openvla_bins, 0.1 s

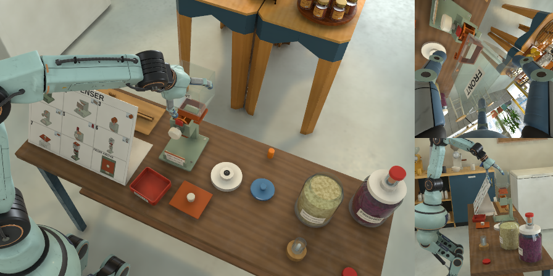R -65 -142 1131, 26 5 97, 37 -93 -5, 129, tips 0 -80 147, 56 32 147, -66 32 145. Base. Camera 1203, 2 -58 -82

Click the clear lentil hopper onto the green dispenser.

124 129 131 128 128 128 206 128 128 128 128 128 128 128 128 128 128 128 128
